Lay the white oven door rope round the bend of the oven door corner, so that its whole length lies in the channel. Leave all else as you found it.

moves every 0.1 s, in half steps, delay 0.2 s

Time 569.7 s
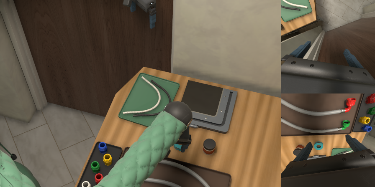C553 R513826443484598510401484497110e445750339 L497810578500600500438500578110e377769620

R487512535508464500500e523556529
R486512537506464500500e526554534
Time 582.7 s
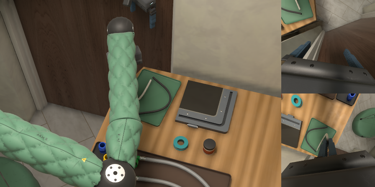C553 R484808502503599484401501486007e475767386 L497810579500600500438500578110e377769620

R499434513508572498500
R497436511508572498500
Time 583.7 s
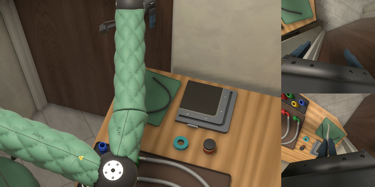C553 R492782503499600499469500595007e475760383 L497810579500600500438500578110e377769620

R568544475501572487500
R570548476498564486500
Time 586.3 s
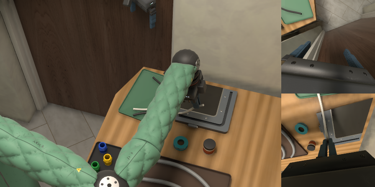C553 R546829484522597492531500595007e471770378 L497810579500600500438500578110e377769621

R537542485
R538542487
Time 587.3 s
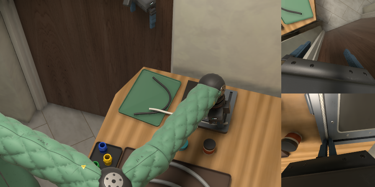C553 R567846477524597497512500599007e472775381 L497810579500600500438500578110e377769621

R503494503500464500500
R503494503500464500500
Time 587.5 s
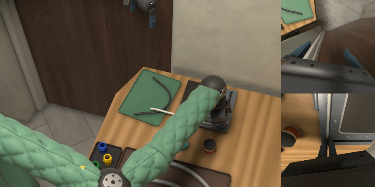C553 R567846477525597500497501600007e472773380 L497810579500600500438500578110e377769621

R503496503502462499500
R501496504502462499500
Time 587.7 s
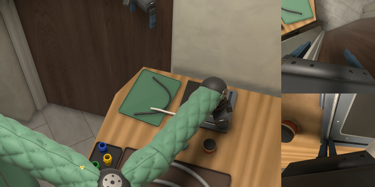C553 R568846477524597503484501599007e472773380 L497810579500600500438500578110e377769621

R501494504500464500500
R501494504500464500500
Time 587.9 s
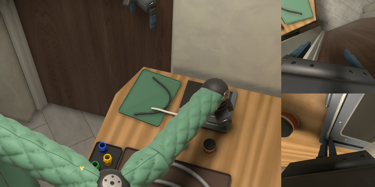C553 R568846478523597508469500595007e471773379 L497810579500600500438500578110e377769621

R501496504500462500500
R499496504500462500500
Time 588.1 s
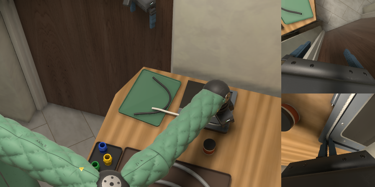C553 R569846478522597511456500590007e471773379 L497810579500600500438500578110e377769621

R500496506500462500500
R500496506500464500500e511506526
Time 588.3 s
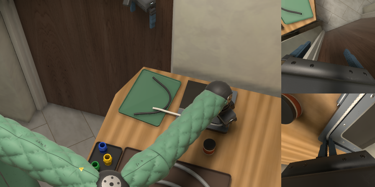C553 R569846479520597514444500583007e471773379 L497810579500600500438500578110e377769621

R499496504500464500500
R499494504499464498500
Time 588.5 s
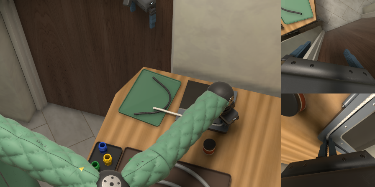C553 R569846479518597517432500574007e471773380 L497810579500600500438500578110e377769621

R500494506499462498500
R498494507500464500500
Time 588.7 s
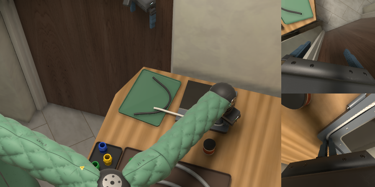C553 R570846480515597519423500564007e472773380 L497810579500600500438500578110e377769621

R498496507500464500500
R498496513500468500500
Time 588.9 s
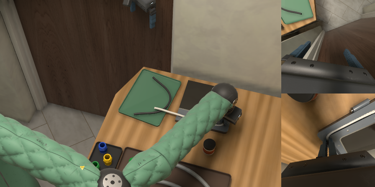C553 R570846480513597521414500552007e472773381 L497810579500600500438500578110e377769621

R500496523500474500500
R509494539500486500500
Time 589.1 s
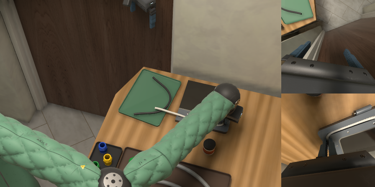C553 R570846481510597522408500540007e473774383 L497810579500600500438500578110e377769621

R517492553
R517492562
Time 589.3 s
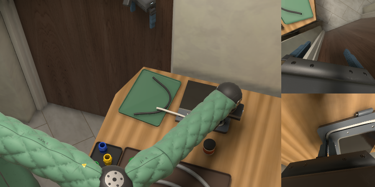C553 R570846484508597523405500532007e474775386 L497810579500600500438500578110e377769621

R516494558e525512580
R516494556
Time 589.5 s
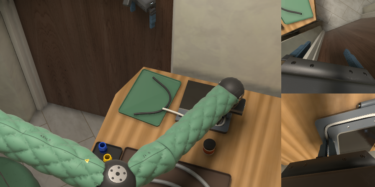C553 R573846491507597523405500531007e476777393 L497810579500600500438500578110e377769621

R514494550
R510496543
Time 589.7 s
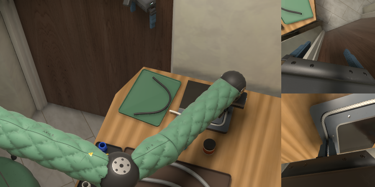C553 R575845497507597523405500532007e478776399 L497810579500600500438500578110e377769621

R507496531
R503496518 L498496499
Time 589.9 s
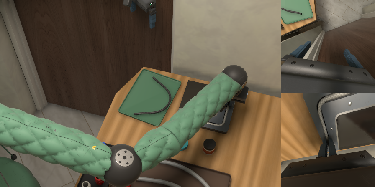C553 R577845502507597523405500532007e480777404 L497810579500600500438500578110e377769621

R500496508
hold
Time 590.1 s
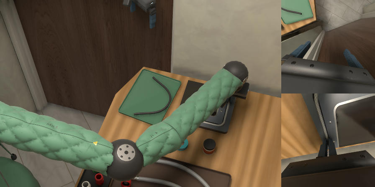C553 R578846505507597523405500532007e480778407 L497810579500600500438500578110e377769621

hold
R498496501499498498513
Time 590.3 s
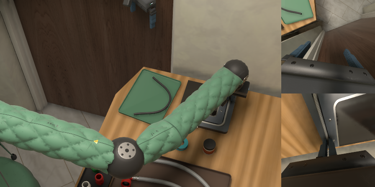C553 R578846506507597523405500532007e480778407 L497810579500600500438500578110e377769621

hold
R496494501500500500500
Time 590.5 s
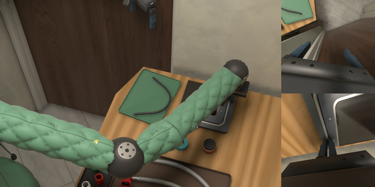C553 R578846506508597523405500531007e480778407 L497810579500600500438500578110e377769621

hold
L496496501
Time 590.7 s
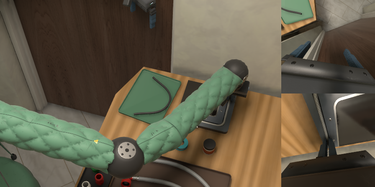C553 R578846506508597523405501531019e480778407 L497810579500600500438500578110e377769621

R496492499
R493484498500500500540
